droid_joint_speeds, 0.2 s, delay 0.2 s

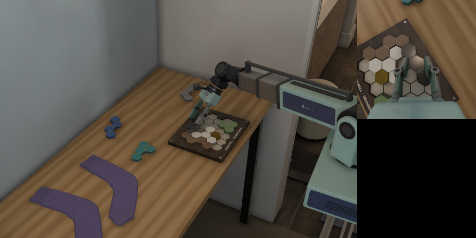R joints 26 79 88 88 39 -78 87, 685 -152 58, 32 53 -79, 85 -52 0, 37. Torso joints 692. Base. Camera 41 1274 1194, 37 -72 -59, -89 -46 0

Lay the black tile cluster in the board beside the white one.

[0.00, -0.03, 0.002, 0.002, 0.00, 0.02, -0.02, 0.73, 0.000, 0.000, 0.000, 0.00]
